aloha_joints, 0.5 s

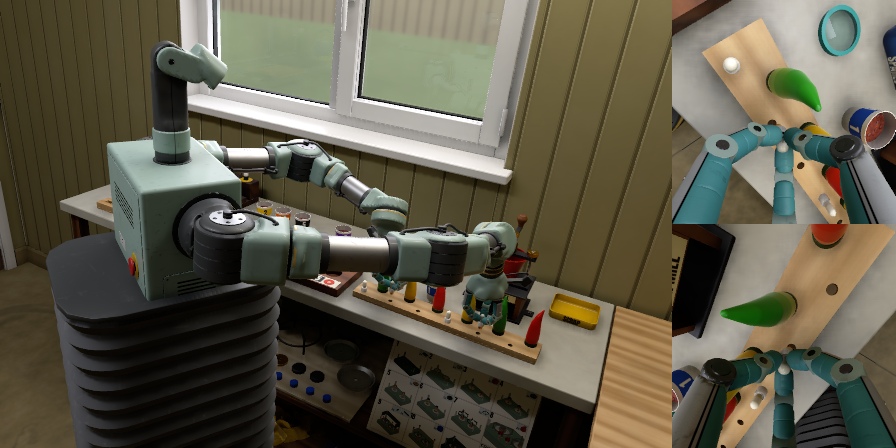R joints 87 25 -103 53 -104 73 -21, 694 -221 69, 22 12 -97, -85 -46 -25, 5, tips 0 -10 145, 10 6 145, -9 5 146. L joints 86 4 -101 78 -141 100 76, 580 -7 75, 29 15 -95, 83 45 33, 5, tips 0 8 145, 10 -5 145, -11 -6 146. Torso joints 385. Base. Camera -234 -975 809, 49 76 -42, 86 -51 7
[1.504, 0.069, -1.761, 1.367, -2.465, 1.743, 1.323, 0.03, 0.000, 0.008, 0.145, 0.010, -0.005, 0.145, -0.011, -0.006, 0.146, 1.517, 0.441, -1.801, 0.929, -1.810, 1.278, -0.374, 0.04, 0.000, -0.010, 0.145, 0.010, 0.006, 0.145, -0.009, 0.005, 0.146, 0.385, 0.000, 0.000, 0.000]

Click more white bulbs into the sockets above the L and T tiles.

[1.691, 0.223, -1.723, 1.514, -2.376, 1.753, 1.116, 0.11, 0.000, -0.011, 0.133, -0.016, 0.009, 0.126, 0.016, 0.009, 0.125, 1.694, 0.466, -1.821, 1.156, -1.900, 1.381, -0.012, 0.11, 0.000, 0.010, 0.132, -0.016, -0.009, 0.126, 0.016, -0.010, 0.125, 0.385, 0.000, 0.000, 0.000]
